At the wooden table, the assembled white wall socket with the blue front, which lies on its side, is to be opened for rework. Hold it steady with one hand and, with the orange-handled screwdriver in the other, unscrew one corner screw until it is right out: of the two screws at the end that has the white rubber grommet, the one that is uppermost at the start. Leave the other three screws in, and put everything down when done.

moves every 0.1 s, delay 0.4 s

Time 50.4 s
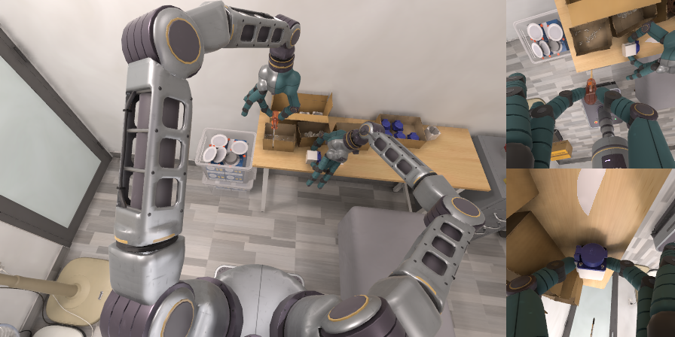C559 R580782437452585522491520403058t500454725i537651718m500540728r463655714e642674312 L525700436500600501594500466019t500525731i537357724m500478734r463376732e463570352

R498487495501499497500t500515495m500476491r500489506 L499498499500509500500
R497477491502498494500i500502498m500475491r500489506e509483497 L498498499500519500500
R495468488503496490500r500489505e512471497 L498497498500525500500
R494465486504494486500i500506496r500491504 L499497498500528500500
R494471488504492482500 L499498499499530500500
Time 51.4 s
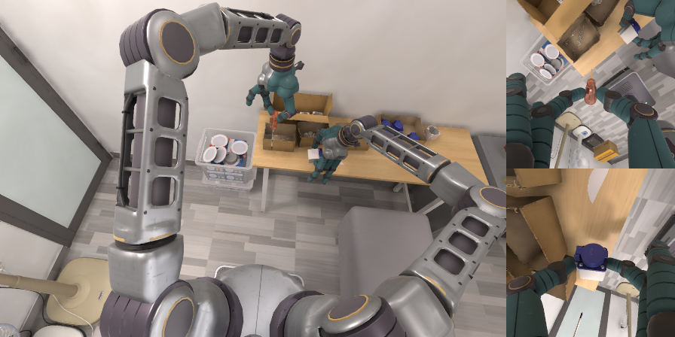C559 R578768431473592527507530405058t500456723i537636728m500542726r463625731e649655311 L525700437499600500563500422019t500525731i537357724m500478734r463376732e460573355

R493498495505491476500 L499498499499542499500e492517509
R493497496506491475500 L500497499499543499500
R493502494506491475500 L497501498499544500500
R493497497507491475500 L499497500500545500500
R494499495506492475500 L502498498500546500500e497517509
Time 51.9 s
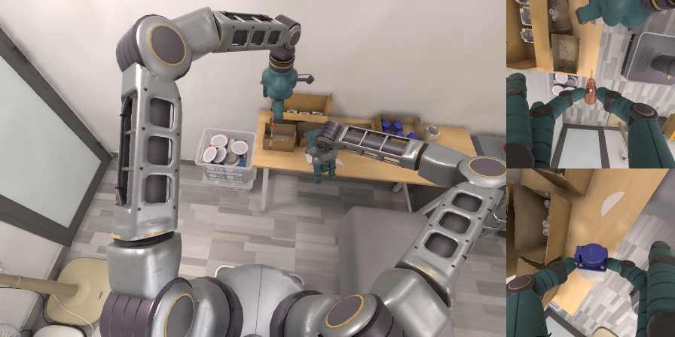C559 R577768428509593536538531413058t500456723i537636728m500542726r463625731e641641322 L525702436499600499493499400019t500525731i537358724m500478734r463376732e455579357

R494500495506492475500 L507499498500546500500
R494505498506492476500 L510500500500546500500
R496510501506492477500 L514500499499546500500
R498519507504494480500 L515500499500546500500e510521509
R500526512503496485500 L517500499500546499500
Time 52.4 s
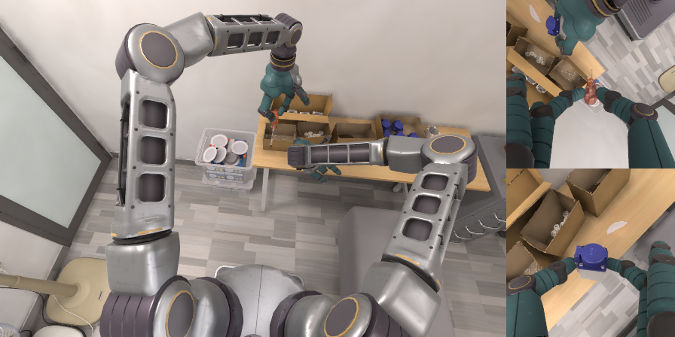C559 R575767427539575553564519426058t500456723i537636728m500542726r463625732e625638337 L526700436499600499419499442019t500525731i537357724m500478734r463376732e451584360

R501526512502497490500 L518500499500545499500
R502521509502498493500 L519500499500544499500
R501511504 L520499498501542500500
R500503500 L520500498500541499500e516518505
L521500499500540499500e518521506
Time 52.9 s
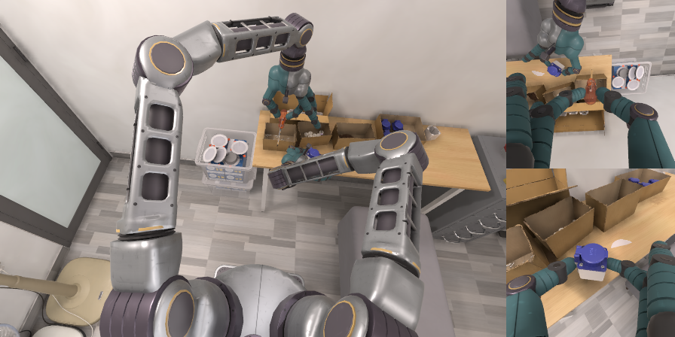C559 R574775431554553565577501436058t500456723i537636728m500542726r463625732e605649349 L534701436498600498404499527019t500525731i537357724m500478734r463376732e454592363

L519501500500538499500
L519501499501535499500
L518500499501533499500
L516499498500531499500
L514499499500528499500
